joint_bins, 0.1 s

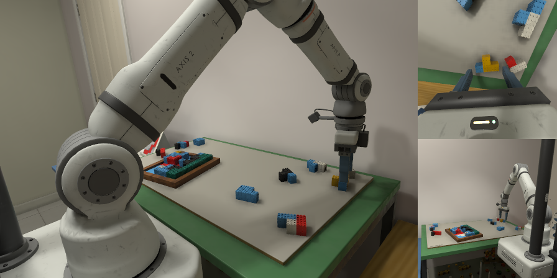R joints 14 41 91 0 48 62, 635 -145 52, 0 0 -100, 97 24 0, 69. Torso joints 553. Base. Camera -61 -403 363, 63 73 -27, 74 -67 -8

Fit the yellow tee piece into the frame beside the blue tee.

128 130 128 128 126 128 160 128 128 128 128
